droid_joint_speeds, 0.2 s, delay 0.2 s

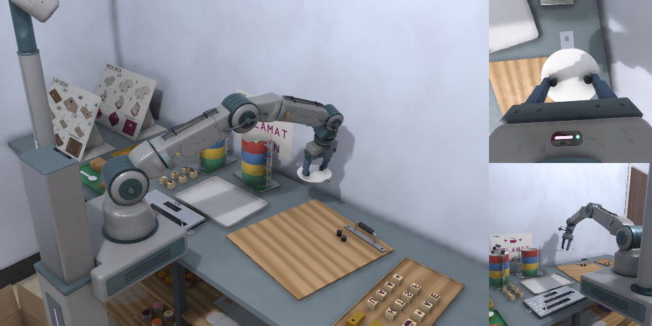R joints 20 64 4 47 10 71 -100, 734 -171 191, 5 23 -97, 98 -20 1, 82. Torso joints 607. Base. Camera -634 -1107 1091, 64 60 -47, 69 -73 1

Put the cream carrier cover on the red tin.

[-0.31, -0.30, -0.20, 0.12, 0.17, 0.11, 0.23, 0.34, -0.002, 0.000, 0.000, 0.00]
